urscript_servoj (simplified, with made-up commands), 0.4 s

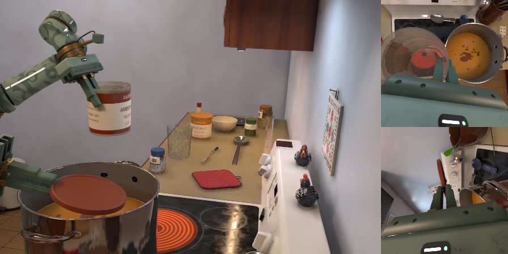R joints 122 70 -104 122 53 -50 -10, 577 -281 361, 95 19 -26, -25 -4 -97, 9. L joints 127 30 -82 97 -124 111 17, 506 96 417, 54 -11 -83, -26 -96 -4, 8. Torso joints 370. Base. Camera 914 -835 635, -17 95 -27, 98 19 4
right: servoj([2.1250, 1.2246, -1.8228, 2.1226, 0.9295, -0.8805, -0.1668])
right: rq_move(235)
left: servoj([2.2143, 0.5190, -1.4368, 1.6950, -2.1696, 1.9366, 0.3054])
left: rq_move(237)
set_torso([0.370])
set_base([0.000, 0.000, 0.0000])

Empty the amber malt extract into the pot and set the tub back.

right: servoj([2.1246, 1.2199, -1.8223, 2.1221, 0.9286, -0.8843, -0.1626])
right: rq_move(255)
left: servoj([2.2136, 0.5228, -1.4372, 1.6962, -2.1695, 1.9357, 0.3029])
left: rq_move(255)
set_base([0.001, 0.020, -0.0019])
